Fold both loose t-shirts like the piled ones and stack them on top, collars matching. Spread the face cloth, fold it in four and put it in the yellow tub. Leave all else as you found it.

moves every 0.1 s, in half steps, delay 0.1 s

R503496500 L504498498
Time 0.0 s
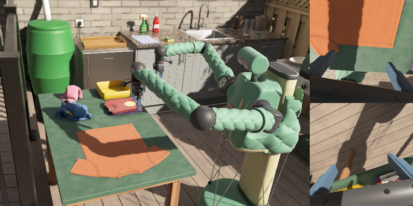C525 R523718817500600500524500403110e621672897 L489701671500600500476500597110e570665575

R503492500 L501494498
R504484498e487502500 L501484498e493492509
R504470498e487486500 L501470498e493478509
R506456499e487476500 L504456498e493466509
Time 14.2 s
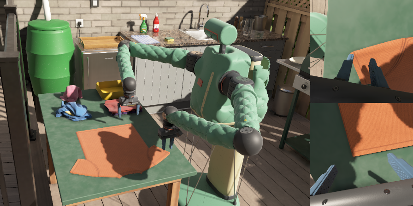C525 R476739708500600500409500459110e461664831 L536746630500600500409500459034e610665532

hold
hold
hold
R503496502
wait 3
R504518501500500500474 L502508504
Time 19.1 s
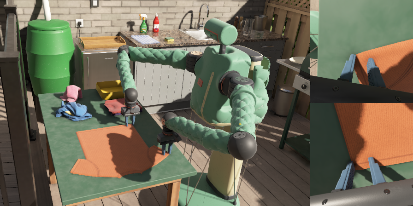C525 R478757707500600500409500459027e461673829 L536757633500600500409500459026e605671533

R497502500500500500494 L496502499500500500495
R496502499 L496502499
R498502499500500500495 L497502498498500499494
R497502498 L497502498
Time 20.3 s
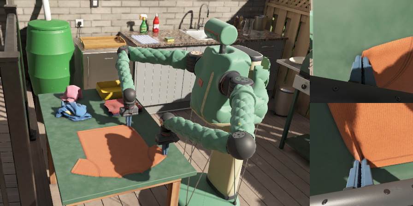C525 R476757706500600500409500459004e460673828 L533757632500600500409500459003e604671533

R502502501
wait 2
R502496501500500497500 L500486500501500498500
R500488500502500494500 L497468498502500497500
R498480499503500492500 L492450497502500494500
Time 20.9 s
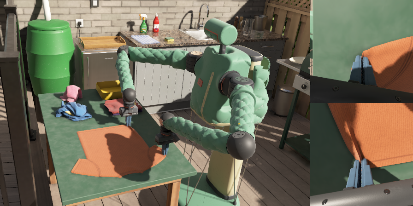C525 R476757706500600500409500459004e460672828 L533756632501600500409501459003e604671533

R497474498503498492500 L488440496503500492500
R496472499503498492500 L482436494503500492500e488466503
R494474498505500491500 L479440491503500490500
R490476497505500491500 L470442489503500490500
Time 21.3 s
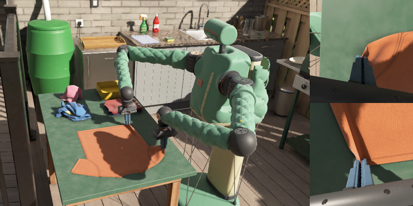C525 R475753706506600502409506459004e460671827 L530746630505600503409506459003e605665533

R488478496505500491500 L464448487505500491500
R487478494503500492500 L458450482503500492500
R485480493503500492500 L456454481503500492500
R484484495503500492500 L454460481503500492500
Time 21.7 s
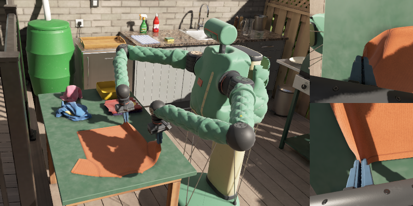C525 R472748705512599506410514459004e459669825 L523735627512599506410513459003e602660533

R482486494503500492500 L449464480503500492500e462484513
R482488494503500492500 L448472479502500491500
R481488492505500491500 L445478477502500491500
R481494492505500491500 L445488477503500492500
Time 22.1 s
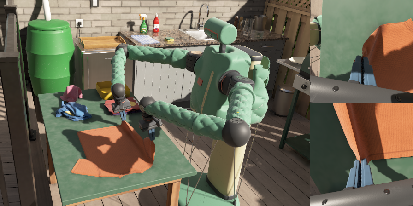C525 R468746703518598508411519459004e458667823 L512727623518598508411519460003e596656535

R481494492503500492500 L443490478503500492500
R483496492502500494500 L448492479503500492500
R484494495502500494500 L452494480502500494500e460502515
R488496496502500494500 L464496484502500497500e466502514
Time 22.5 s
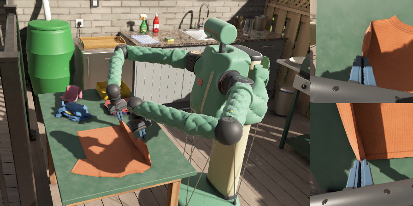C525 R464745701523597511412526460004e457668819 L501726617524597511412526460003e589656537

R492496497 L475496490501500498500e474504510
R498496499501500498500 L488496496501500498500e477506510
R500498500 Le485506506
hold
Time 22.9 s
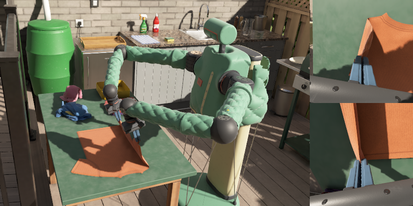C525 R462745700526596512413528460004e456668818 L495726615526596512412528461003e585656539

L502496501
hold
hold
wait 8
R496496499500500497500 L487498494500500497500
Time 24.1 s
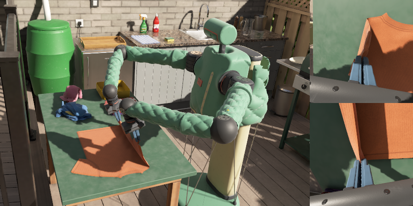C525 R462745700526596512413529460004e456668818 L495726615526596512413528461003e585656539

R490496497501502496500 L470500486501500496500
R485498493503502492500e491500475 L454506481502500494500
R483500492503500492500 L448512479503500492500
R482498494503500492500 L446516478502500491500
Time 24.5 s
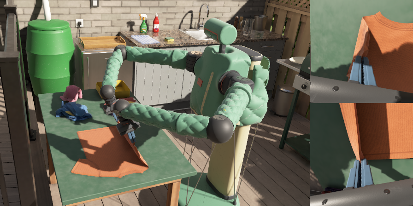C525 R459745699530595513414533461003e456668816 L488727612529595513414532461003e581657540

R484498495503500492500 L448518479502500491500e441512530
R485502493505500491500 L452526483502500491500
R485508493505500491500 L455534482503500492500
R487514494505500491500 L461544482503500492500
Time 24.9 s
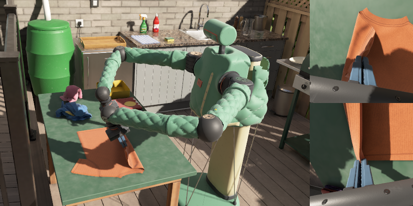C525 R456746697535592516416539462003e455669812 L477732607535592515416539462003e572659545

R488518496503500492500 L467548484503500492500
R492518497502500491500 L472552488505500491500
R494516498503500490500 L479552491505500491500
R496516499505500491500 L485552493503500492500
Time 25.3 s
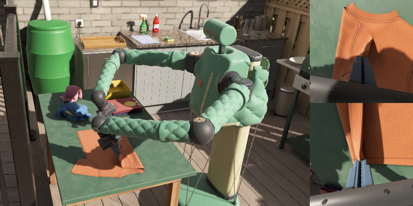C525 R453750696541589518418545463003e454672809 L470743604541589518419545463003e564665549

R497516498503500492500 L489548494502500494500
R498512499504500495500 L492538497501500496500
R500508500502500497500 L498528499501500496500
R503502500 L500514500e479512517
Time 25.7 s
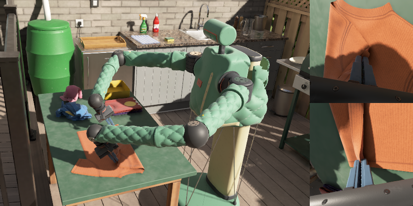C525 R452753696545587520421550465003e453674806 L467752603545587520421549464003e560671552

hold
hold
hold
hold
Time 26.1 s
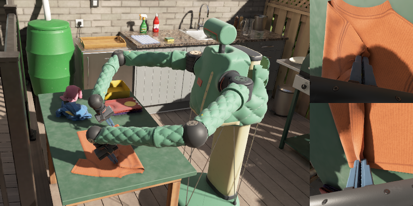C525 R452754696546587520421550464003e453674805 L467754603546587520421550464003e559671553

hold
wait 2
R496492499500500500528 L496492499500500500529
R491488495 L492490497503502500500
R492490497 L492490497
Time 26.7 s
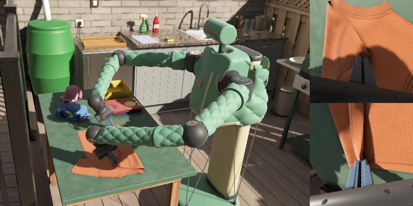C525 R451753696545587520421550464003e453674805 L466753602546587520421550464003e559671553

R498494499501500498500 L498496499
R502496501
hold
hold
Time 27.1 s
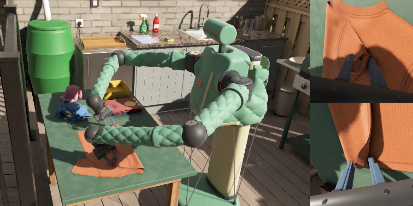C525 R450752695546586521421551465031e453674804 L466753602546586521421550465032e558671553

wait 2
R485486493498500503500 L482486494499498502500
R467474484498500506500 L463472486496498505500
R447460476496500512500 L442458477494500511500
R437454470492500517500 L431452474492500517500
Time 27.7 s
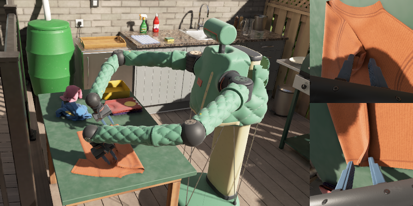C525 R447750694545587520420549464031e453673803 L462750601545587520421549464032e556670555

R428446469490500523500e492468468 L424444470490500523500
R425444469489500527500 L422444469489500527500
R425448469488500528500 L426450467488500528500e470472525
R421456468488500528500 L425456466486500530500
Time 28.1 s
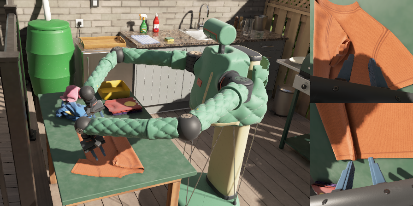C525 R433741687532594514414535462031e452666800 L447740594532594514415535461032e552665558

R418474468488500528500 L422472466486500530500
R421492468489500527500 L422494469489500527500
R425508469490500525500 L430510473490500523500
R433516472491500521500 L437518476491500521500
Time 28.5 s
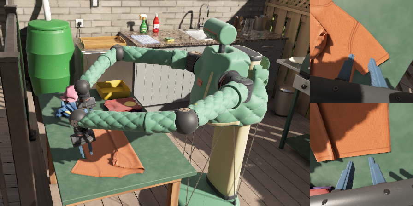C525 R416735680513599506410514459031e451662796 L431735587513599506410514459032e548660561

R446520481492500517500 L452520483492500517500
R463516486494500513500 L467518487494500513500
R482508494 L485508493
L497502498
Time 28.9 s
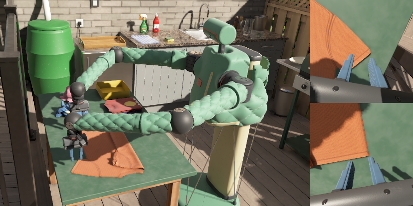C525 R404739676501600500409501459031e451664793 L419739583501600500409501459032e544662564

R503498500
hold
hold
hold
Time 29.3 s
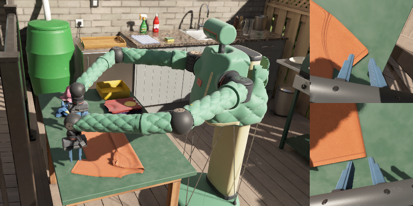C525 R403740675500600500409500459031e450664792 L419740583500600500409500459032e544663564

L523496513500504500500
L544494525500508500496
L567492535499512502500
L579490542500514500494
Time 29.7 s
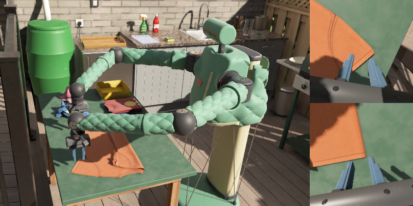C525 R403740675500600500409500459031e450664792 L424739586500600500407500462029e547662561

Re496512479 L586494543500514500500e536496470
L585496541501514498497
L585496541501516498500
L583496540501516498500
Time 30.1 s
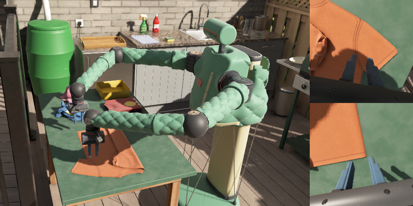C525 R404740675500600500409500459031e450664792 L441739595500600500404499472023e558659553

L585498537500516500500
L584498536500514500495
R502496501 L588502534501516498500e533502480
L592508535500518497500
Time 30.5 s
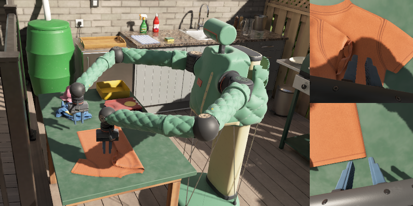C525 R403740675500600500409500459031e450664792 L458739603499600499402499483018e569659547

L590522531500518497500
L588536531501518498496
L561548523501516498500
L532550518500512500500
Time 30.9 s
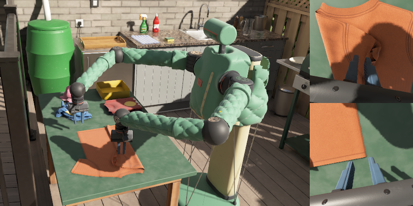C525 R403739675500600500409500459031e450664792 L476744609500600500400500495014e578660542

L507544513500506500500
L500538510
L498520506
hold
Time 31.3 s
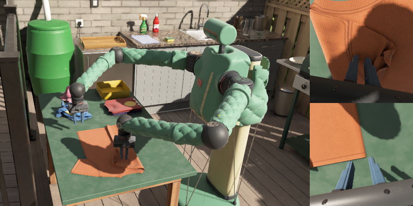C525 R403740675500600500409500459031e450664792 L477754611500600500400500499014e578665542

L503496502
hold
L502498501
hold
L492498501e480498509
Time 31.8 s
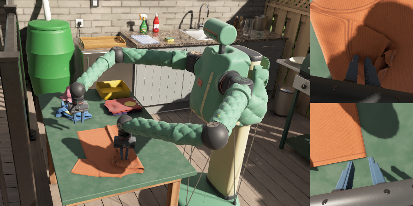C525 R403739675500600500409500459031e450664792 L477754611500600500400500499014e578665542

Re498504483 L476498501e466500517
L462498503
L456498501
L456498501
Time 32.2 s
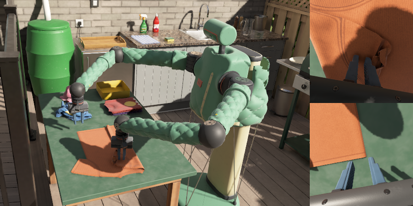C525 R403739675500600500409500459031e450664792 L473754611500600500400500499014e574665543

L456498501500500500500
L456498504
L458498502
L458498502
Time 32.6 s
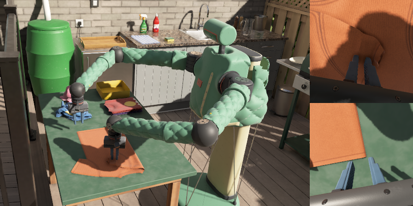C525 R403740675500600500409500459031e450664792 L463755611500600500400500499014e568666547

L459498501
L457498499
L458498502
L468498502
